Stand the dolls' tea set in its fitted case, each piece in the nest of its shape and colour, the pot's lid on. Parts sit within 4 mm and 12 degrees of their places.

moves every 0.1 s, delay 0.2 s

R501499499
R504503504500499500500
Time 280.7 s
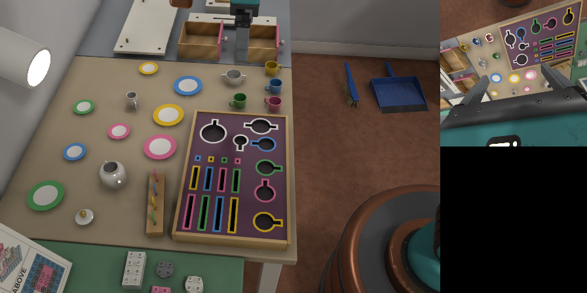C550 R511616411500600500488500401110

R508508511500498500495
R514519520500495500500
R518530527500492500481
R521541532500489500500
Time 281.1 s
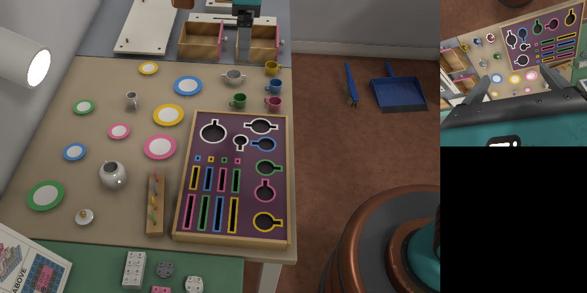C550 R513619414500600500490500400105

R523547535500488500476
R523550536500487500500
R523551535501487500482
R523552535501487500500
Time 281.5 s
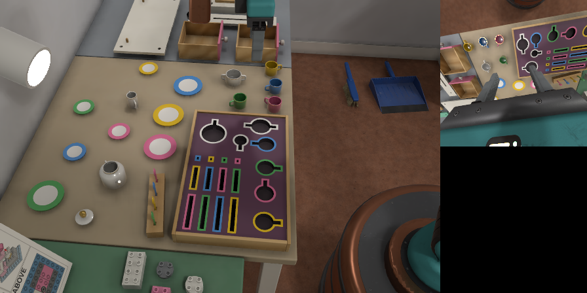C550 R519631423500600499501499400062

R523552534501487500500
R523553534500487501500
R523553533500487501500
R522553532501488500500
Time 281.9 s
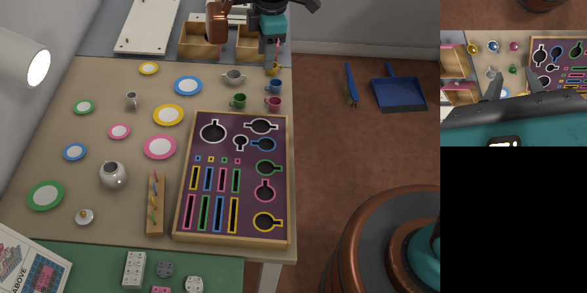C550 R526648435500600500516500401047

R520552530501488500500
R517546525501490500500
R513537519501493500500
R509526512500496500500
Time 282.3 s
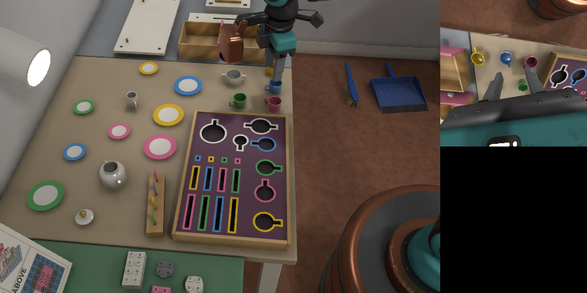C550 R533668446500600500531500405047

hold
R503505502
hold
hold
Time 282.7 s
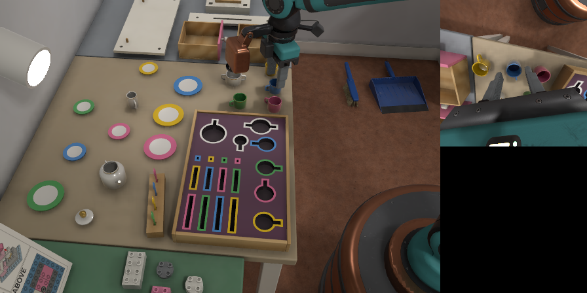C550 R535675450500600499534499406047

hold
hold
hold
R501497498
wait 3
